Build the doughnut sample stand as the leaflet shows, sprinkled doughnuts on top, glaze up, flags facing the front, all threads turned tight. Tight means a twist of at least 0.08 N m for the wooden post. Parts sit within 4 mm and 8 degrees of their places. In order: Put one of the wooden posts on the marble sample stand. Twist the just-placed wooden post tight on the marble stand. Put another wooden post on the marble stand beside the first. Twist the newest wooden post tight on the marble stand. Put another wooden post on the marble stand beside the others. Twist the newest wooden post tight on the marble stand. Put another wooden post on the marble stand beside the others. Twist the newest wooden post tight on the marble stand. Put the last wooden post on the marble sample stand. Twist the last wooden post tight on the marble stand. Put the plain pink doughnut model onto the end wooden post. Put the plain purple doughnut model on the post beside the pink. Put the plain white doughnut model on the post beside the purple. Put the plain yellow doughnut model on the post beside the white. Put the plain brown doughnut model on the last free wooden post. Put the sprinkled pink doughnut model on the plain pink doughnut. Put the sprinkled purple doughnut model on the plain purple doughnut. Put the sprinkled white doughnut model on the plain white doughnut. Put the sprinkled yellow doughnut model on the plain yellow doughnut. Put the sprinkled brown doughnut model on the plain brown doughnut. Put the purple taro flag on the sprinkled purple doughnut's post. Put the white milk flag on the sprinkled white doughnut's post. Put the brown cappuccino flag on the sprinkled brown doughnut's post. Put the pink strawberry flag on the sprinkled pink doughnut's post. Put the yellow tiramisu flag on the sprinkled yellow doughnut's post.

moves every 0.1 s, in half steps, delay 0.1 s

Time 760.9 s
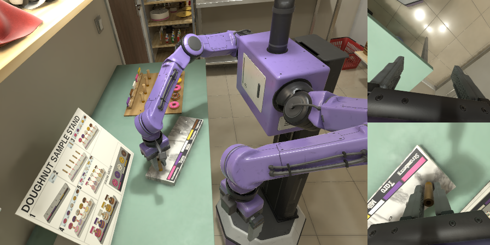C541 R458684399500600500425500434023e493602471 L520657328500600500552500414094e602584331

R498500500500348500500
R500500502500348500500e484528518
R502500500500346500500
R500500500500348500500
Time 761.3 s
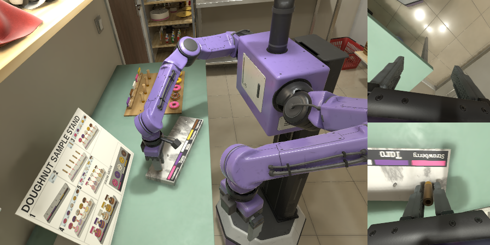C541 R458684400500600500496500400023e490606474 L520657328500600500552500414094e602584331

R498500500500346500500e489532513
R498500500500348500500
R500500502500346500500e489534513
R500500500500348502500
